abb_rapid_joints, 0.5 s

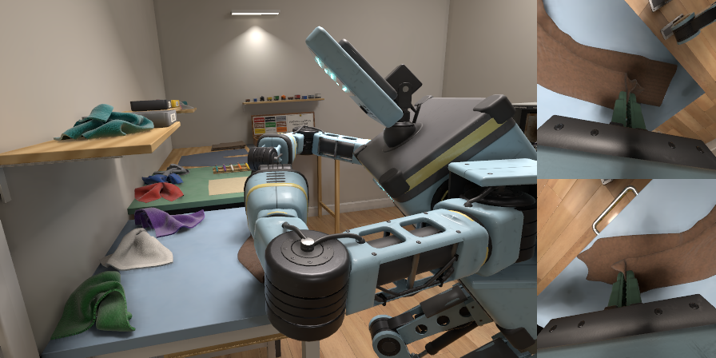R joints 138 36 -96 108 -83 88 -98, 506 -140 785, 1 -1 -100, 18 98 0, 3. L joints 126 33 -81 118 92 -98 130, 451 108 786, 1 0 -100, -70 71 -1, 4. Torso joints 219. Base. Camera 394 734 1162, 11 -96 -25, -99 -10 -5
T_ROB_R: MoveAbsJ [138.3,35.7,-95.9,108.4,-82.7,87.6,-97.5], vmax, fine, tool0;
T_ROB_R: g_MoveTo 3.1;
T_ROB_L: MoveAbsJ [126.4,33.1,-81.0,118.1,92.0,-97.6,129.7], vmax, fine, tool0;
T_ROB_L: g_MoveTo 3.9;
Set_torso [219.3];
Set_base [0.0,0.0,0.0];

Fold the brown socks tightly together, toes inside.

T_ROB_R: MoveAbsJ [139.6,36.5,-94.6,110.3,-81.1,89.1,-96.4], vmax, fine, tool0;
T_ROB_R: g_MoveTo 1.7;
T_ROB_L: MoveAbsJ [127.8,32.6,-79.5,119.3,94.3,-98.9,131.7], vmax, fine, tool0;
T_ROB_L: g_MoveTo 0.0;
